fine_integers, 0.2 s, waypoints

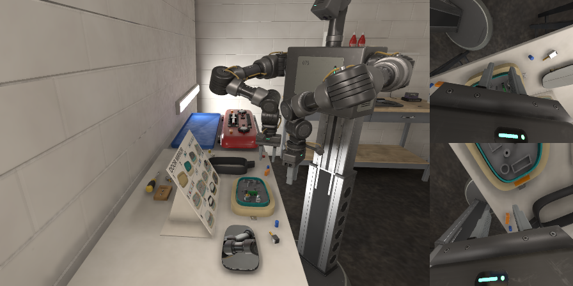R 284 -101 134, 0 0 -100, 61 -79 0, 48. L 368 117 150, 1 0 -100, 95 32 1, 32. Base. Camera 1098 673 625, -52 -78 -35, -83 55 0
28361,-10137,13412,-29721,-10117,-65,4772,36771,11718,14959,18300,25481,102,3230,0,0,0

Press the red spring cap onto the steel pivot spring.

28658,-10041,13331,-29734,-10134,-16,4772,37092,11857,14847,18317,25494,107,3230,-3003,75,-509
